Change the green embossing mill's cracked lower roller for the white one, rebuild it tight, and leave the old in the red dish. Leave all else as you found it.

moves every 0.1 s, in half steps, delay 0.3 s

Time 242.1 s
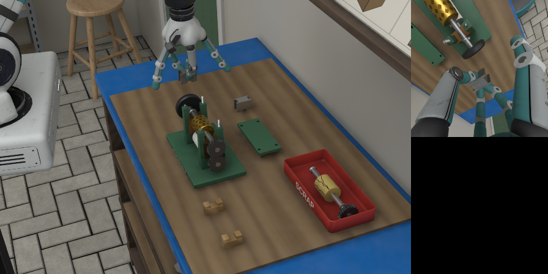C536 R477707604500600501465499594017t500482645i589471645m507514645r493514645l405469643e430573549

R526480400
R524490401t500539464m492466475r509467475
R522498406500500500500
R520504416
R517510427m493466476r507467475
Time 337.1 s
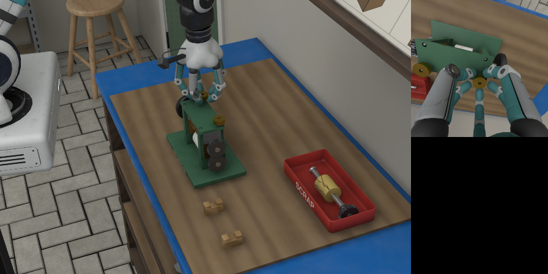C536 R486712584500600500525500597034t500475646i523493646m514520646r485520646l476492646e436571541

R499498498500396500500
R499498498500396500500
R498498496500396500500
R496498497500398500500
R497498499500398500500i499500500m500499500r501499500
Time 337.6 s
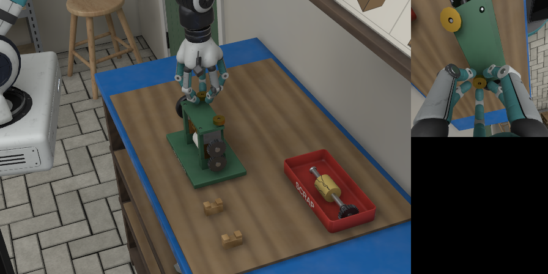C536 R486712584500600500434500575034t500475646i523493646m514520646r485520646l476492646e436571540

R499498498500396500500t500504500i496501500m498497500r503497500l503501500
R499498498500398500500r503496500
R498498496502432499500i496501500m498496500l503501500
R498498496502474499500t500504500i496501500m497496500r503496500l504502500
Rt500500501i496501500r500499500
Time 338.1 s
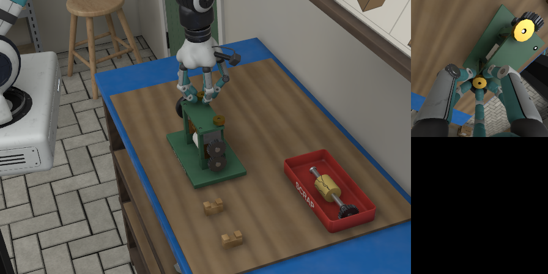C536 R486712584500600500401500488032t500476646i523493646m514519646r486519646l476492646e436571541

R497498499500500500500t500499500i499500500m499500500l504501500
R497498499500502500500t500503499i496501498m498497498r503496498l503501499
R499498498500534500500t500508496i490503494m494491494r508490494l509503495
R499498498500576500500t500510495i486505492m491488492r509488492l512504493
R499498498500598500500i487505493m491489493r508488493
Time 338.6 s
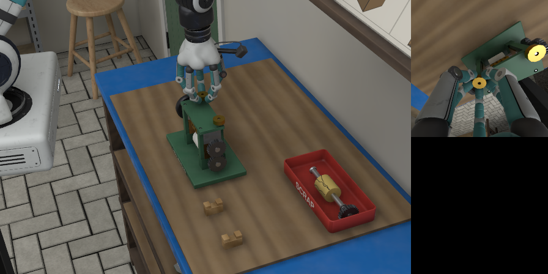C536 R486711584500600500409500459026t500479647i519494647m512517647r487517647l481493647e436571540

R499498498500604500500t500509495i486505492m490489492r508487492l513503493
R499496498500604500500t500511495i484506491m488488491r510486491l515503492
R499496498500604500500t500512494i483507490m487486490r511484490l516504491
R499498498502604499500
R499496498502604499500l516503491
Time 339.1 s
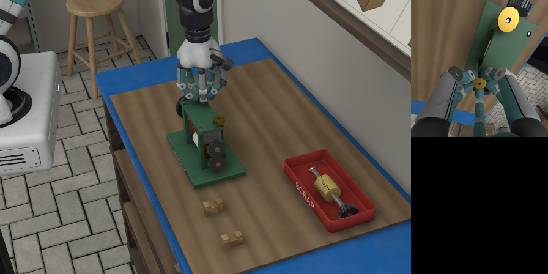C536 R486712584500600500406500533023t500481646i518494646m512515646r489516646l481495646e436571541

R499496498500602500500m487487490
R499498498500602500500
R499496498500604500500
R499496498500604500500
R499498498500604500500
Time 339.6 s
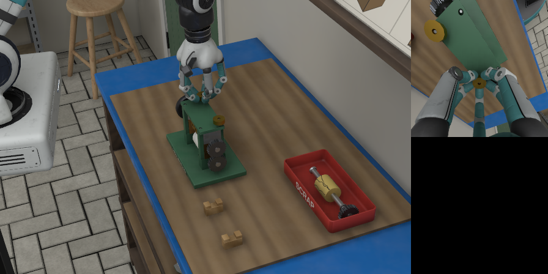C536 R486712584500600500473500596022t500481646i517494646m512515646r489515646l482494646e436571540

R499498498500604500500
R499496498500604500500
R499496498500604500500
R498498496502604499500
R498498496502602499500
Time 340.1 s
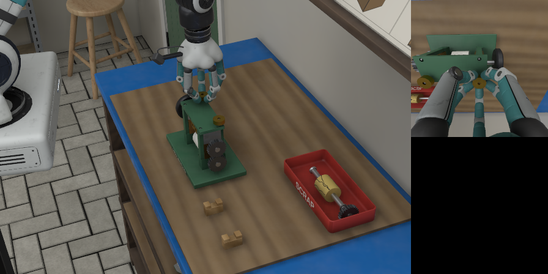C536 R486712584500600500565500576022t500481646i517494646m512515646r488515646l482494646e436571541

R498496496500602500500
R498496496500604500500
R498498496500604500500
R498496496500604500500
R498496496500604500500i484507491m487488491r511485489l516503491
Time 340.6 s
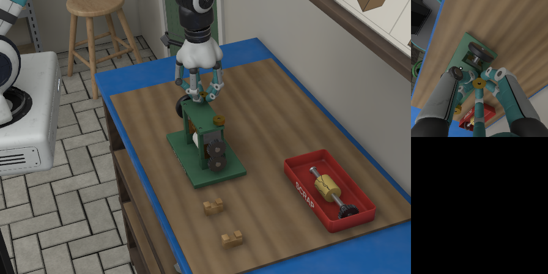C536 R486712584500600500600500490022t500481646i517494646m511515646r488515646l482494646e436571541

R498498496500604500500
R498498496502604499500
R498496496502604499500
R498496496500602500500
R499498498500602500500t500506497i492503496m493494496r506492495l508502496
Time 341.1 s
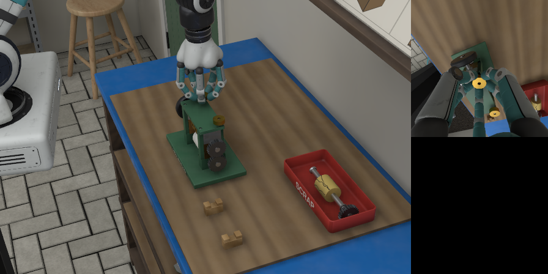C536 R486712584500600500548500412022t500481646i518494646m511515646r488515646l482494646e436571541

R497498499500604500500t500501500i499500500m501500500r501500500l500501500
R496496497500584500500t500499500i501500500r500501500l499500500
R497498499500544500500m500501500
Rt500499499i501500499m499501499r499500499
Rm500501499l500499499
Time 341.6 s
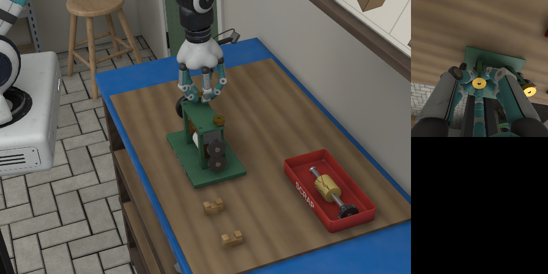C536 R486712584500600500456500410025t500480647i518494647m512516647r488516647l480494646e436571540

R498498496t500496499i503499499m501503499r497502499l497498499
Rt500497500i503499500r498502500
R499498498500480500500i502500500l498499500
R499498498500440500500i502500501m501501501r499502501l499500501
R499498498500410500500
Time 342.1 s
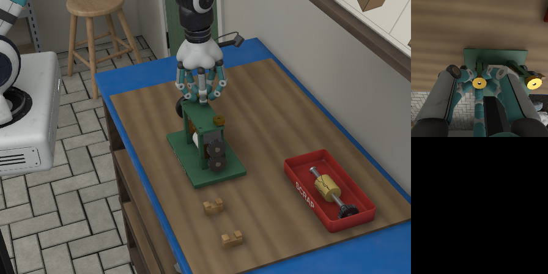C536 R486712584500600500446500416030t500477646i521493646m513518646r486517646l479493645e436571541

R498498496500398500500t500499501l499500501
R496498497500396500500r500501500
R497496499500396500500i501499500
R499496498500396500500
R499498498502398499500
